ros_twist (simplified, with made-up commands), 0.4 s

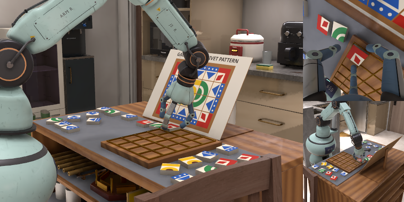R 505 -28 54, -8 37 -92, -4 -93 -37, 72, tips 0 -44 147, 38 22 146, -38 22 146. Base. Camera -385 -1038 418, 61 76 -21, 78 -63 0

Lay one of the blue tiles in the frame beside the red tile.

twist: {linear: {x: 0.001, y: 0.054, z: 0.053}, angular: {x: -0.04, y: -0.02, z: 0.03}}
gripper: {position: 0.072}
thumb: {thumb_x: 0.000, thumb_y: 0.000, thumb_z: 0.000}
index: {index_x: 0.000, index_y: 0.000, index_z: 0.000}
middle: {middle_x: 0.000, middle_y: 0.000, middle_z: 0.000}
cmd_vel: {linear: {x: 0.000, y: 0.000}, angular: {z: 0.000}}
